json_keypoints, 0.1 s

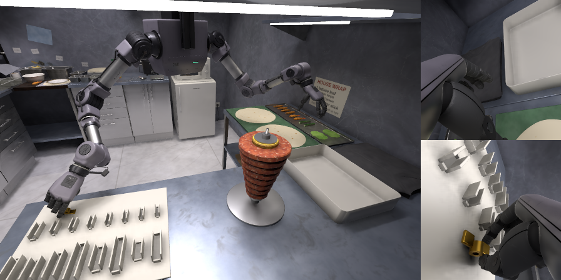R 327 -704 26, -16 -55 -82, 86 -49 16, 4, tips 14 33 124, 22 60 125, 5 44 72, -11 40 64, -27 38 57. L 592 425 207, 0 0 -100, -100 0 0, 96, tips 15 12 123, 26 -105 124, 5 -106 125, -16 -106 122, -40 -102 103. Base. Camera 1020 -592 590, -67 55 -50, 63 78 1
{"right": {"points": [346.7, -637.6, 124.2, 316.8, -698.1, 24.2, 337.6, -709.9, 28.0], "thumb": [14.4, 32.6, 124.0], "index": [21.6, 59.8, 125.3], "middle": [5.0, 43.7, 71.7], "ring": [-11.4, 40.3, 63.6], "little": [-27.2, 37.9, 56.6]}, "left": {"points": [592.0, 424.7, 327.0, 534.1, 424.5, 207.0, 650.1, 424.5, 207.1], "thumb": [15.0, 12.0, 123.1], "index": [25.9, -105.4, 124.4], "middle": [5.0, -106.2, 125.3], "ring": [-16.1, -106.4, 121.7], "little": [-39.7, -102.0, 103.2]}, "base": [0.0, 0.0, 0.000]}

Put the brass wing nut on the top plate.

{"right": {"points": [347.0, -637.4, 135.3, 319.2, -698.6, 35.3, 336.4, -708.2, 38.5], "thumb": [16.3, 43.9, 121.2], "index": [20.6, 49.0, 121.5], "middle": [5.0, 43.7, 69.6], "ring": [-11.4, 40.3, 61.6], "little": [-27.2, 37.9, 54.7]}}
